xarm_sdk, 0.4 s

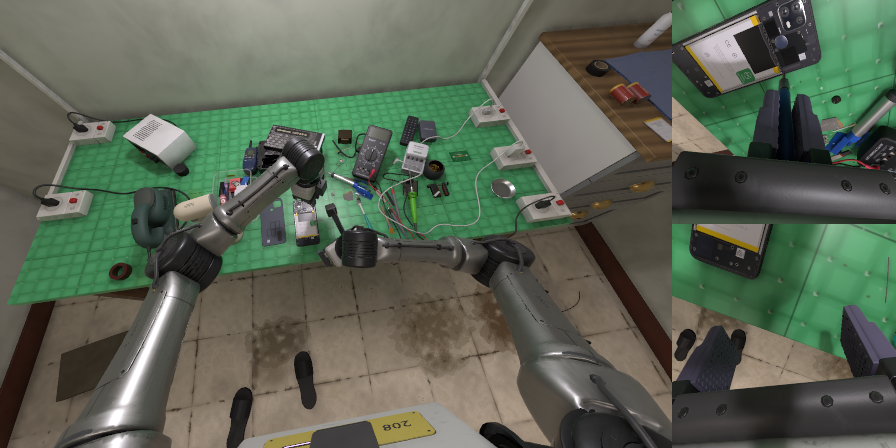R 415 -42 60, 37 21 -90, 49 -87 0, 94. L 566 13 90, 0 0 -100, 86 -51 0, 13. Camera 219 -9 667, 40 -6 -92, -15 -99 0
right.set_servo_cartesian([414.9, -42.2, 59.8, 180.0, -25.2, 29.2])
right.set_gripper_position(849)
left.set_servo_cartesian([565.6, 12.8, 89.6, 179.9, 0.0, 59.5])
left.set_gripper_position(115)

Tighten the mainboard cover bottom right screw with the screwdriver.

right.set_servo_cartesian([414.5, -42.5, 59.6, 180.0, -25.2, 29.2])
left.set_servo_cartesian([563.8, 13.2, 85.5, 179.9, -0.1, 5.4])
left.set_gripper_position(77)
